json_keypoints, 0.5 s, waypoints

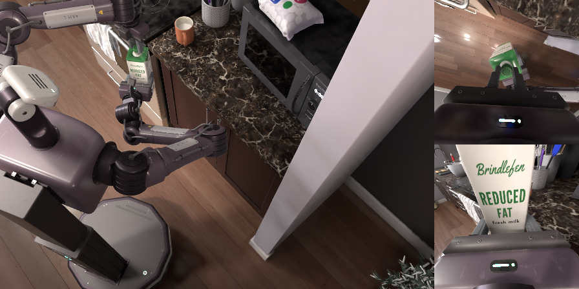R 511 -16 1049, 94 23 -24, 24 -97 0, 67. L 516 -18 1203, 0 0 -100, -24 -97 0, 26. Camera -225 -568 2241, 42 14 -90, 36 -93 3
{"right": {"points": [398.0, -44.3, 1078.8, 500.4, 25.9, 1049.4, 521.4, -58.3, 1049.5]}, "left": {"points": [516.0, -18.6, 1323.2, 510.2, -40.5, 1203.1, 521.2, 4.3, 1203.3]}}

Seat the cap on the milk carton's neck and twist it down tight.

{"right": {"points": [397.7, -44.4, 1079.6, 500.4, 25.0, 1050.5, 521.0, -57.6, 1050.6]}, "left": {"points": [513.8, -16.2, 1313.1, 508.7, -35.5, 1193.0, 518.4, 4.0, 1193.2]}}
